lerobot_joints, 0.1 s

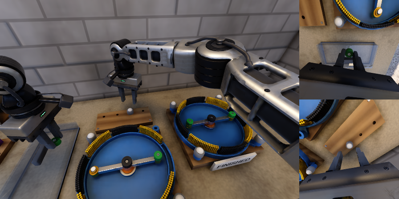R joints 95 1 -103 48 -77 84 -105, 561 -16 102, 0 0 -100, 49 87 -1, 43. L joints 109 53 -109 117 -82 82 -44, 391 211 123, 0 0 -100, -97 25 0, 24. Torso joints 411. Base. Camera 124 -17 446, 76 -16 -63, -20 -98 0
{"right_j1.pos": 95.2, "right_j2.pos": 0.7, "right_j3.pos": -103.4, "right_j4.pos": 47.6, "right_j5.pos": -77.1, "right_j6.pos": 84.1, "right_j7.pos": -105.1, "right_grip.pos": 39, "left_j1.pos": 108.7, "left_j2.pos": 53.4, "left_j3.pos": -108.9, "left_j4.pos": 116.6, "left_j5.pos": -81.7, "left_j6.pos": 81.9, "left_j7.pos": -43.5, "left_grip.pos": 22, "t1.pos": 410.8, "forward.pos": 0.0, "left.pos": 0.0, "turn_left.pos": 0.0}

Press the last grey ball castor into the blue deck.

{"right_j1.pos": 94.3, "right_j2.pos": 0.6, "right_j3.pos": -103.6, "right_j4.pos": 47.2, "right_j5.pos": -77.5, "right_j6.pos": 83.1, "right_j7.pos": -105.3, "right_grip.pos": 39, "left_j1.pos": 108.7, "left_j2.pos": 52.8, "left_j3.pos": -108.7, "left_j4.pos": 117.7, "left_j5.pos": -81.6, "left_j6.pos": 81.8, "left_j7.pos": -41.9, "left_grip.pos": 0, "t1.pos": 410.8, "forward.pos": 0.0, "left.pos": -0.1, "turn_left.pos": 0.0}
